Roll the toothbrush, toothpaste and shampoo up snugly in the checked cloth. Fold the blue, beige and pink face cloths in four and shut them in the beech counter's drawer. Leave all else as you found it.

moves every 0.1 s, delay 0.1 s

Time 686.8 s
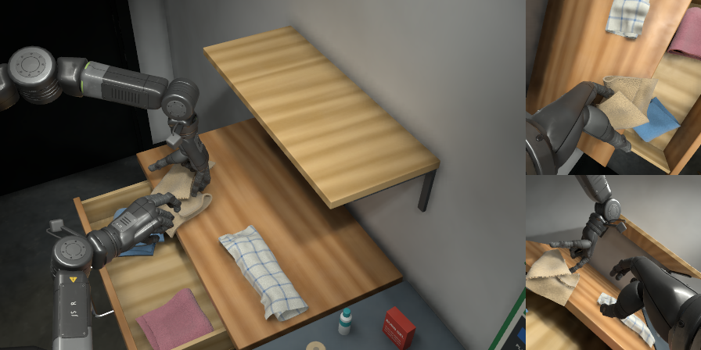C542 R444717457546574548551433554060t515509624i524585625m506584625r490540566l479539559e421704342 L443731504440580503420440505096t515512623i524396625m506393625r490460566l479461560e377665514

L492498501501500503500
L492498502
L493499501500500502500
L495498501
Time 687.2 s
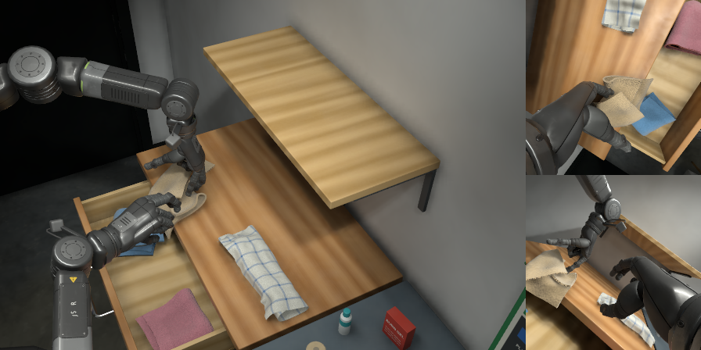C542 R444717457546574548551433554060t515509624i524585625m506584625r490540566l479539559e421704342 L440730505436577504423436504096t515512623i524396625m506393625r490460566l479461560e376664514

L496499500
hold
hold
hold
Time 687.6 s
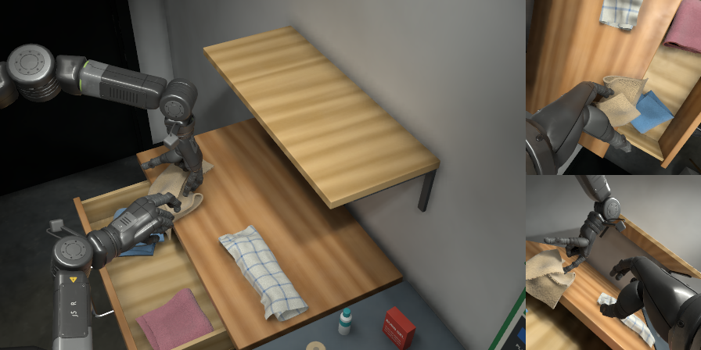C542 R444717457546574548551433554060t515509624i524585625m506584625r490540566l479539559e421704342 L439730505435576504424435504096t515512623i524396625m506393625r490460566l479461560e376664515

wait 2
L498499501
hold
L498500501499500499500
L497502500499500498500
L497502500500500497500
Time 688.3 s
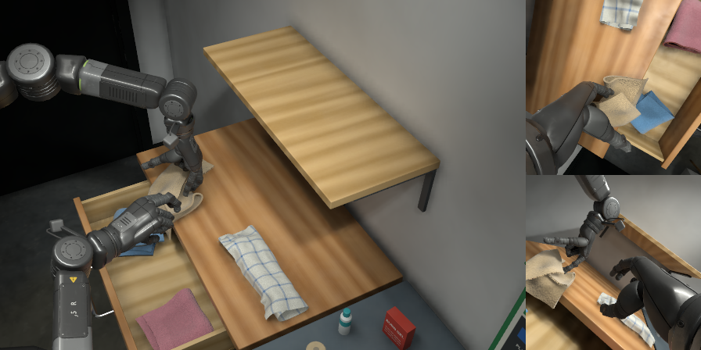C542 R444717457546574548551433554060t515509624i524585625m506584625r490540566l479539559e421704342 L439731505436577504423436505096t515512623i524396625m506393625r490460566l479461560e375664516

L498502500500500497500m500501500e497495503
L498502500499500497500
L498502500499500497500
L499502501500500496500
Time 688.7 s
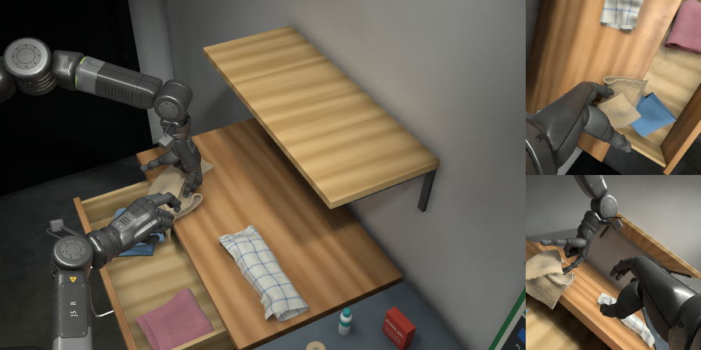C542 R444717457546574548551433554060t515509624i524585625m506584625r490540566l479539559e421704342 L439732505440580503421439505096t515512623i524396625m506395625r490460566l479461560e374662518

L501501501500500496500m500499500
L503501502500500496500
L504500502499500496500m500498500
L504500501499500496500i500497499
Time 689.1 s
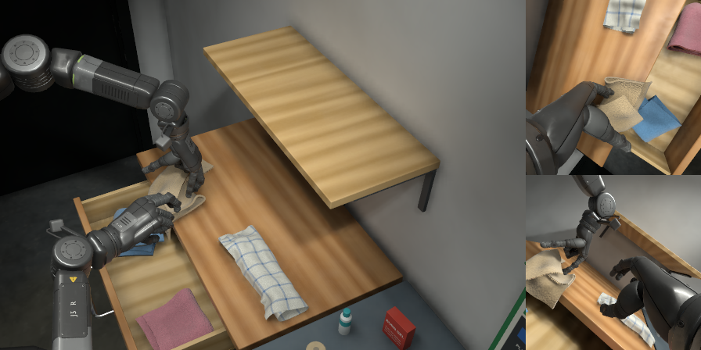C542 R444717457546574548551433554060t515509624i524585625m506584625r490540566l479539559e421704342 L440733505444583503417444505096t515512623i524396625m506395625r490460566l479461560e372661520

L503501501500500496500
L503501501500500495500
L504501501500501495500i499498499
L505501502500501496500
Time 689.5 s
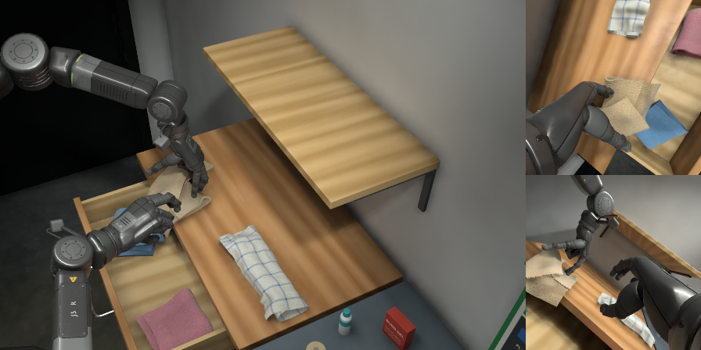C542 R444717457546574548551433554060t515509624i524585625m506584625r490540566l479539559e421704342 L442734506450586503414450506096t515512623i524394624m506394625r490460566l479461560e371661522

L505501501499501496500
L505501501499501495500i500496499
L505501501500501495500
L505501501500501496500
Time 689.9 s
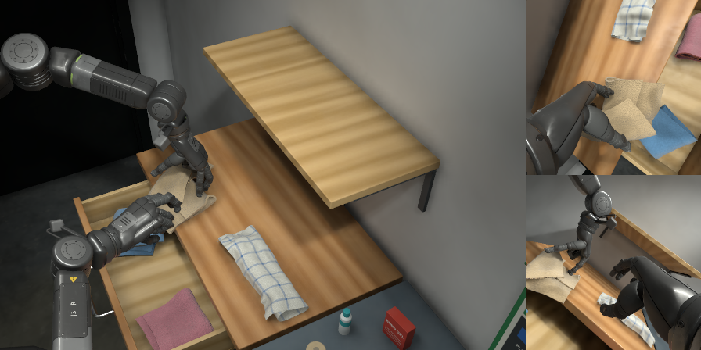C542 R444717457546574548551433554060t515509624i524585625m506584625r490540566l479539559e421704342 L445735506456590503411455507096t515512623i523395624m506394625r490460566l479461560e371662523

L506500502499501496500i500497499
L507501502499501495500
L507501502500501495500
L505500501500501496500i501500500
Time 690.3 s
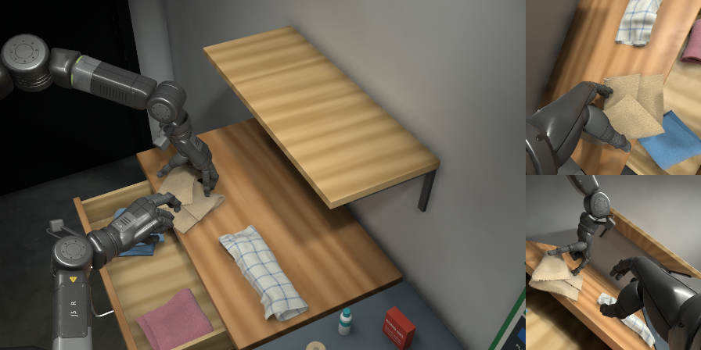C542 R444717457546574548551433554060t515509624i524585625m506584625r490540566l479539559e421704342 L449736507462592503408461509096t515512623i523392623m506394625r490460566l479461560e370663524

L505500501500501497500
L503500501500501498500i500501500
L502500500500501498500i500501500
hold
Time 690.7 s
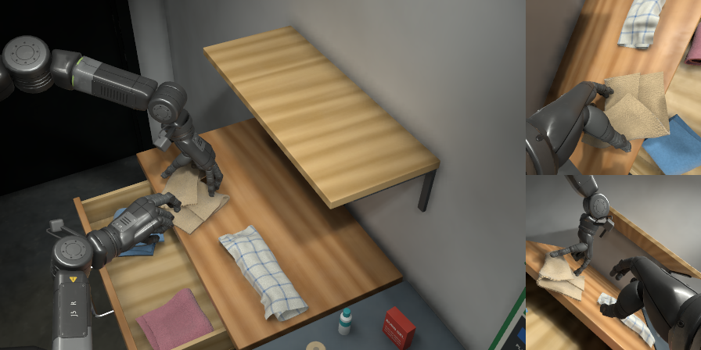C542 R444717457546574548551433554060t515509624i524585625m506584625r490540566l479539559e421704342 L451736507465594504407465511096t515512623i524393624m506393625r490460566l479461560e371664524

hold
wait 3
R500500501t500505500i500495500m500495500
R502502502 Li499500500
R505504504499499501500t500505500i500495500m500495500
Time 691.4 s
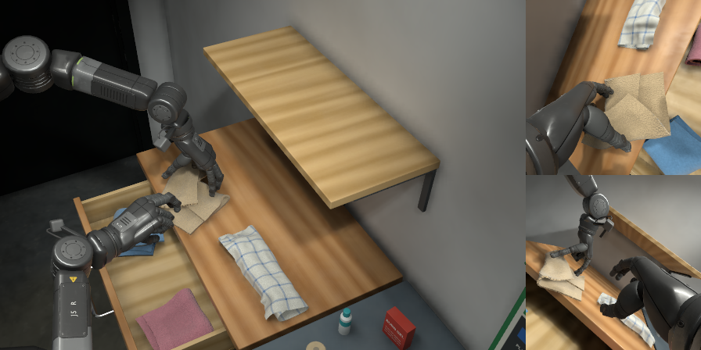C542 R444717457546574548551433554059t515510624i524584625m506583625r490540566l479539559e421704342 L451736507466594504407466511096t515512623i524394624m506393625r490460566l479461560e370664524

R507506506t500504500i500495500m500495500e503498504 Li500502500
R509508508499499501500t500504500i500495500m500495500 Li500503501
R511509509499499501500t499504500i500495500m500495500 Li500504501
R512509509499499501500t499504500i500495500m500495500 Li500505502
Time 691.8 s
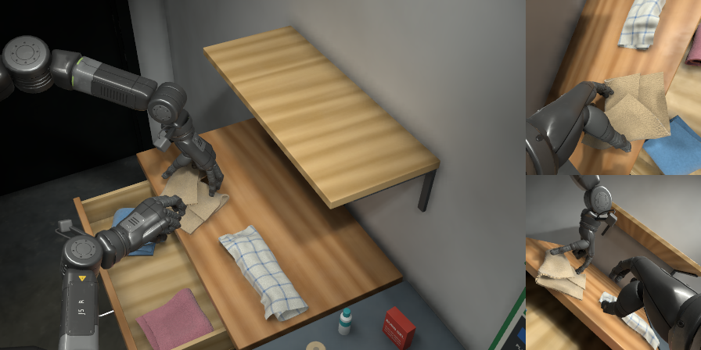C542 R447720459544576548551435556046t516516624i524577625m506576625r490540566l479539559e422704344 L451736507466594504407466511096t515512623i524395624m506393625r490460566l479461560e370664524

R512509510499499501500t500504500i500495500m500495500 Li500505502
R511509510499499501500t500504500i500495500m500495500 Li500505502
R510508510498499501500t500504500i500495500m500495500 Li499505501
R510507510t500505500i500495500m500495500
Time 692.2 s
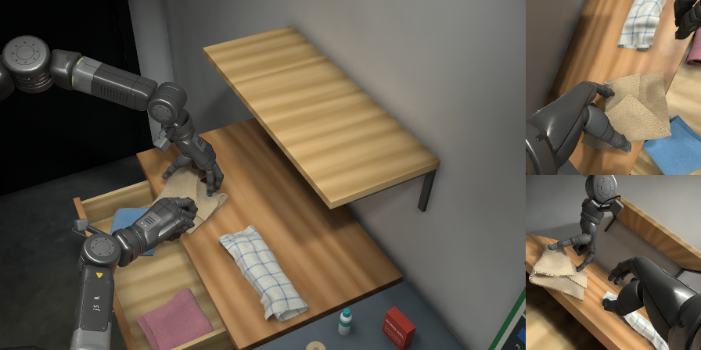C542 R453724463542577547552437557035t515520624i524571625m506570625r490540566l479539559e423705347 L451736507466594504407466511096t515512623i524400626m506393625r490460566l479461560e370664524

R510507510499500501500t500505500i500495500m500495500 Li500501500
R509507511498500502500t500505500i500495500m500495500
R507506514t500505500i500495500m500495500e507497516
R507505517498500501500t500505500i500494500m500495500e507498519 Li500499500
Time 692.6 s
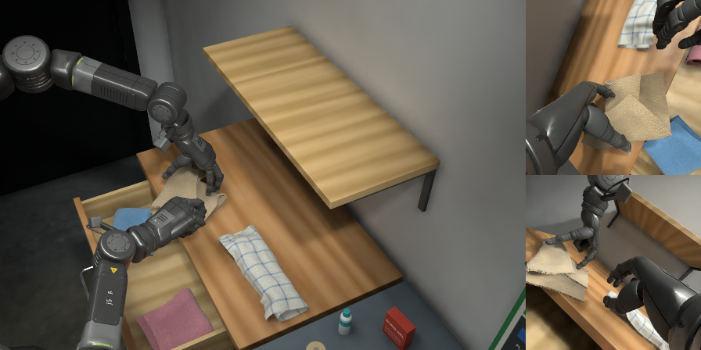C542 R457728467540579546553439559024t515526625i524565626m506564625r490540566l479539559e425706352 L451736507466594504407466511096t515512623i523403626m506393625r490460566l479461560e370664524

R506504518498500502500t500505500i500494500m500495500
R505503520498500502500t500505500i500494500m500495500
R503504520498500502500t500505500i500494500m500495500 Li500499499
R503504519498500501500t500505500i500494500m500495500 L498498500m500501500
